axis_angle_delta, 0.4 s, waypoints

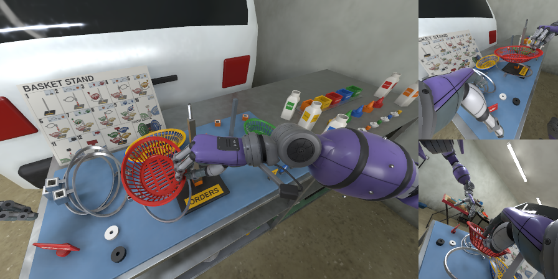R 381 -3 983, 15 61 -78, 16 76 63, 0, tips 16 42 123, 24 56 125, 6 55 125, -10 43 56. L 315 331 948, -17 -47 -87, -94 35 0, 96, tips 15 12 123, 21 -106 124, 4 -106 125, -13 -107 122. Base. Head -11 44. Camera 180 -16 1273, 71 -14 -69, -19 -98 0

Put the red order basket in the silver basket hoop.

right position: -0.3 -0.5 -3.8; rotation: 0.17 -0.03 -0.99 6.0; thumb: -0.1 2.1 -1.0; index: -0.3 -1.3 -0.6; middle: -0.1 -1.5 -1.0; ring: 0.0 0.0 0.0
left position: 0.0 0.0 0.0; rotation: 0.55 0.80 -0.25 0.2
base: 0.0 0.0 0.0
